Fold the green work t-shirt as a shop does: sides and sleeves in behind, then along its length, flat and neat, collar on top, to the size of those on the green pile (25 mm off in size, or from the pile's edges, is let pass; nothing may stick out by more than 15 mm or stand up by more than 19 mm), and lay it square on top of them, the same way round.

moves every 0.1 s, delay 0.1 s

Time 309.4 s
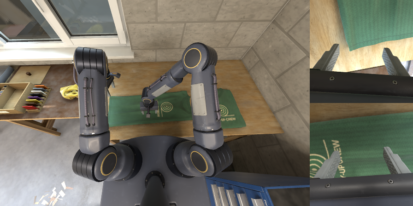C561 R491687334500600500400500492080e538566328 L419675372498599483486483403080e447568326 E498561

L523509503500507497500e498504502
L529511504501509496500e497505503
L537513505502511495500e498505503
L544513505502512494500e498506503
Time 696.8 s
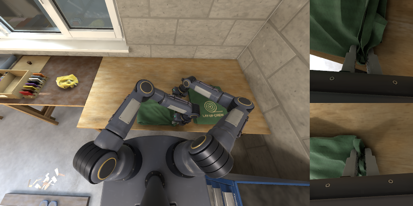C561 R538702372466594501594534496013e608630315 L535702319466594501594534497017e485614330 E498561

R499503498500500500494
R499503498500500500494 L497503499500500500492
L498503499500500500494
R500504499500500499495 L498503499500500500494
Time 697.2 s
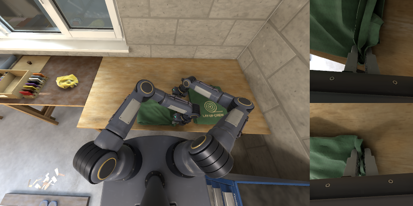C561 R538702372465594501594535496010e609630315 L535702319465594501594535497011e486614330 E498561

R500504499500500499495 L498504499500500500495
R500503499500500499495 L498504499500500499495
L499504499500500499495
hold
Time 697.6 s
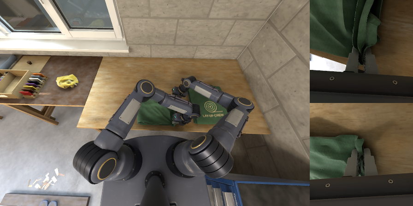C561 R538702372465594501594535496009e609630315 L535702319465594502594535497009e486614330 E498561

hold
hold
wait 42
R500500499 L498500498e495504502
R499495499e499499500 L497496498
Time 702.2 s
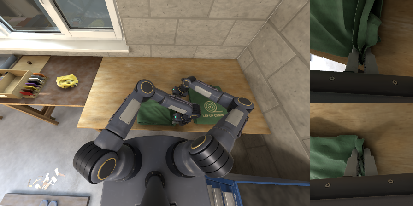C561 R538702372465594501594535496009e609630315 L535702319465594502594535497009e486613330 E498561

R497492499e499498501 L496492499
R496488499e500495502 L496488499
R496484499e500491503 L496485499
R496483499e500492502 L496483498
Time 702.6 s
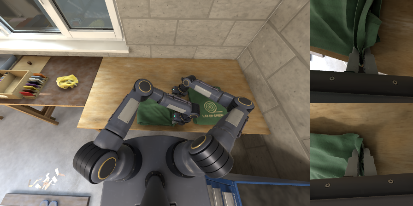C561 R537699372466594501594534496007e608629315 L534699319465594502594535497007e483613330 E498561

R496482499e500492502 L496482499
R495482499e500492502 L496482499
R495482499e499492503 L496483499
R496482500 L496483499
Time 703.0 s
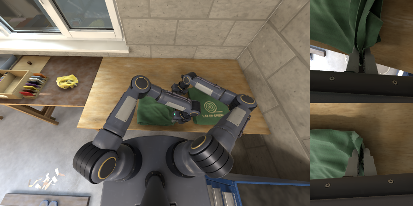C561 R535692372466594501594534496007e609625315 L533692319466594502594534497007e481608332 E498561

R496484499 L496484499
R497486499 L497485499
R497487499 L497487499
R497489499 L498490499
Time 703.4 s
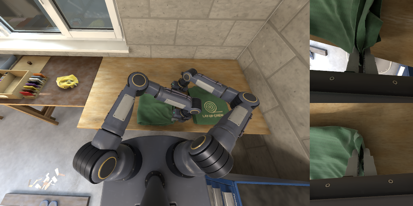C561 R534685372466594501594534496007e609621316 L531685319466594502594534497007e479604332 E498561

R498494499 L498495499
L499498499
hold
hold
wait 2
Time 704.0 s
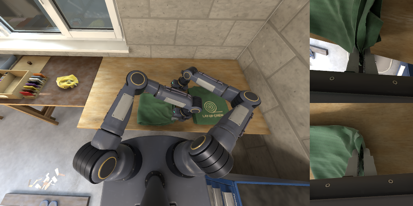C561 R533682372466594501594534496007e609619317 L531682319466594502594534497007e478602332 E498561

hold
L499499499
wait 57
R498495499 L498495499
R496490499 L497491499
R495487499 L496488499
R495486499500500499500e497497503 L496486499499500499500
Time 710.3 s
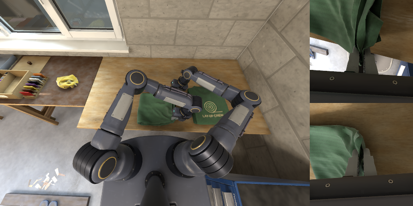C561 R533680372466594501594534496007e608618317 L530680319466594502594534497007e478600332 E498561

R496484500e497494504 L496484500e492494502
R495484500500500499500e497491504 L495484499500500499500e491495502
R495481499e497488504 L495482499
R494479499500499498500e495489505 L495479499500500499500
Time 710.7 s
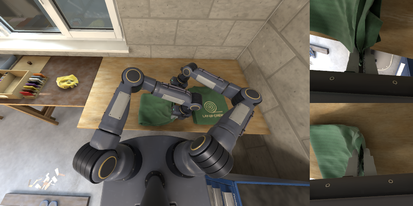C561 R531675372467594501594533496007e607615318 L529675319467594501594533497007e474598333 E498561

R495479499 L495479498500500498500
R495478500500500498500 L495478499500500498500
R495478499500500497500 L495478499500500498500
R495475499 L495476499500500498500
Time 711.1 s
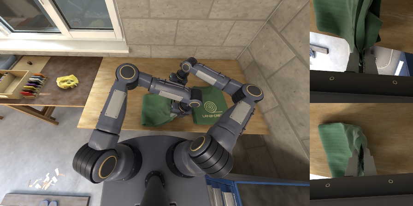C561 R529666372470595501595530497007e606610320 L527666319469595501595531497007e470592333 E498561

R495476499500500498500 L495476499500500497500e488490500
R495475499500500497500 L496475499500500497500e487490500
R495475499500500496500 L495475500500500497500e487489499
R496474499500500496500 L495474499500500496500e487487498
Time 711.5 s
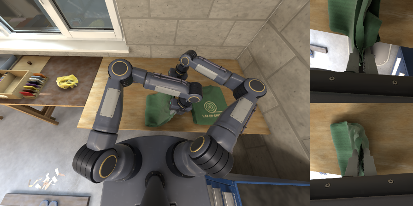C561 R527655372474596501596527497007e603602322 L525655319473596501596527497007e465586333 E498561

R495474499500500496500 L496474498500500496500e486488498
R496474499500500495500 L496475499500500496500
R496475499500500495500 L496475499499500495500
R497475499500500495500e488486505 L497475499500500495500
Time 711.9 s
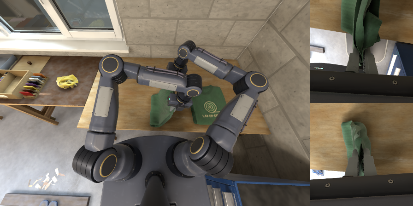C561 R526644372480598501598520497007e599594323 L524644319479598501598521497007e459580332 E498561

R498475499500500495500 L498476499500500495500
R499477499500500495500 L499477499500500496500e490493498
R499477499500500495500 L499477499500500496500e491495498
R499478499500500496500 L499478499500500496500
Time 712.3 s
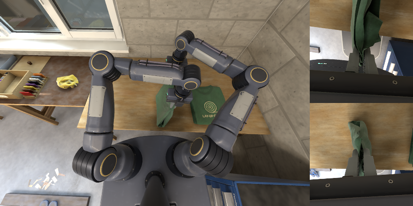C561 R525635372486599501599514497007e594587325 L523635319486599501599514496007e454576330 E498561

R499479499500500496500 L499479499500500496500
R499479499500500496500 L500479499500500496500
R499481499500500496500e489484499 L499481499500500496500e492488494
R499483499500500496500e489481497 L499483498500500496500e491485491
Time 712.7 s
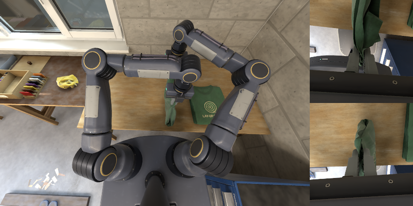C561 R525624372493600500600507496007e590581325 L523624319493600501600507496007e451572328 E498561

R499484498500500496500e489481496 L499484498500500497500e492487492
R499485499500500497500e491485497 L500485499500500497500
R499487499500500498500e491487498 L500487499500500497500
R500490499500500498500e493489497 L499490499
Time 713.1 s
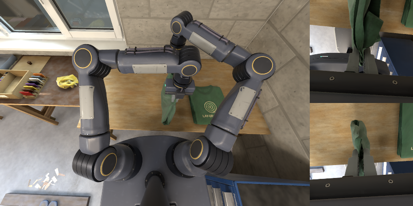C561 R525618372498600500600502496007e586573323 L523618319497600501600503496007e448566325 E498561

R500494499 L499494499500500499500
hold
hold
R499499499
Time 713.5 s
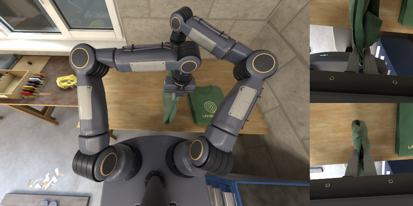C561 R525615372500600500600500496007e584570322 L524615319499600500600501496007e447566325 E498561

hold
hold
hold
hold
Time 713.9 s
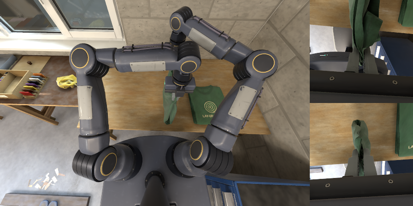C561 R525615372500600500600500496007e584570322 L524615319499600500600501496007e447566325 E498561

hold
hold
hold
hold
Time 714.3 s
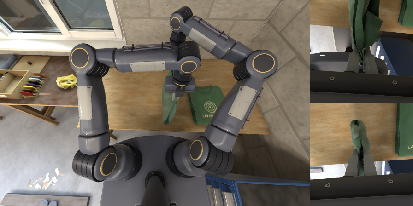C561 R525615372500600500600500496007e584570322 L524615319499600500600501496007e447566325 E498561

hold
hold
hold
B501500498
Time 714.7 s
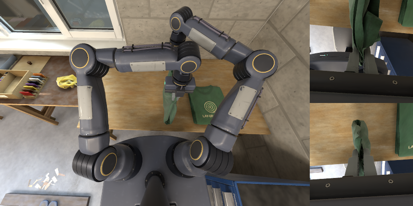C561 R525615372500600500600500496007e584570322 L524615319499600500600501496007e447566325 E498561

B506498488
B513496471
B521493455
B527491443
